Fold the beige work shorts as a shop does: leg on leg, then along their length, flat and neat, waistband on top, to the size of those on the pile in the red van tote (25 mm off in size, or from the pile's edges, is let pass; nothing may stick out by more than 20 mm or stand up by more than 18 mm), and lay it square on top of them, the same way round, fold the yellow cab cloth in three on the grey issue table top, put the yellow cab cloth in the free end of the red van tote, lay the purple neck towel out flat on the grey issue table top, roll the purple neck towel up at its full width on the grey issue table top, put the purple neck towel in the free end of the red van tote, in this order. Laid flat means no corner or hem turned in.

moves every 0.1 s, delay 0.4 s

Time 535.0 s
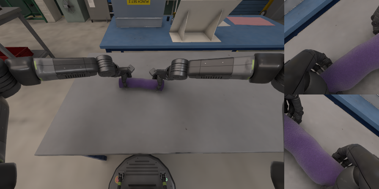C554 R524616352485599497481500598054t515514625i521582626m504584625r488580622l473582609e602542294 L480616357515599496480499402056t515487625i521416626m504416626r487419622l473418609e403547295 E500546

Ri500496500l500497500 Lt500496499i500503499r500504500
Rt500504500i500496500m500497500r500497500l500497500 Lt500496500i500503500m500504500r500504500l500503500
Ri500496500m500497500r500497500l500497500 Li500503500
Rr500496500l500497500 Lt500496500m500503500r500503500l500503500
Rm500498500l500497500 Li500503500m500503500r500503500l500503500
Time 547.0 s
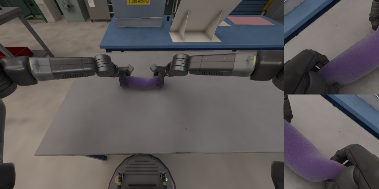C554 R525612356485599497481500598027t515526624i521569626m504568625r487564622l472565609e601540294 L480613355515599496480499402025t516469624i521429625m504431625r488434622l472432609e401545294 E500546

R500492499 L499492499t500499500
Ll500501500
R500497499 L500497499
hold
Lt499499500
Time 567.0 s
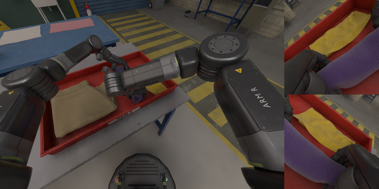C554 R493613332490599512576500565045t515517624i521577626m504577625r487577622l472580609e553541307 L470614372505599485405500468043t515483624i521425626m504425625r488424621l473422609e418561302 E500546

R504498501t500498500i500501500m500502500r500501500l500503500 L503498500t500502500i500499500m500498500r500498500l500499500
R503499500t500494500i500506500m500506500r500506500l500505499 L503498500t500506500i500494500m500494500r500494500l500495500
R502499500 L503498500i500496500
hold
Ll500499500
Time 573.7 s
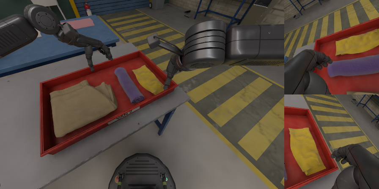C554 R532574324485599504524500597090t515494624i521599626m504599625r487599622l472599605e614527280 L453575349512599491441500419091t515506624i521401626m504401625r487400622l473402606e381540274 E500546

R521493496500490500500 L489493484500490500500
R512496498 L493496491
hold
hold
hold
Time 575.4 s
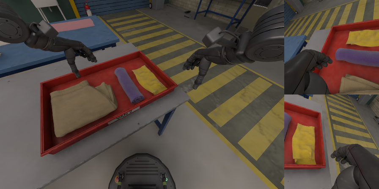C554 R549569322484599499495500600090t515494624i521599626m504599625r487599622l472599605e629534262 L443570337515599495467500406091t515506624i521401626m504401625r487400622l473402606e373539262 E500546

hold
hold
hold
hold
hold
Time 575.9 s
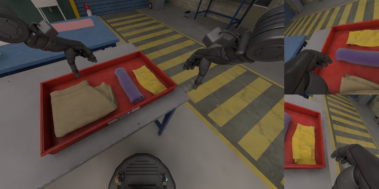C554 R549569322484599499495500600090t515494624i521599626m504599625r487599622l472599605e629534262 L443570337515599495467500406091t515506624i521401626m504401625r487400622l473402606e373539262 E500546

hold
hold
hold
hold
hold
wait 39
done
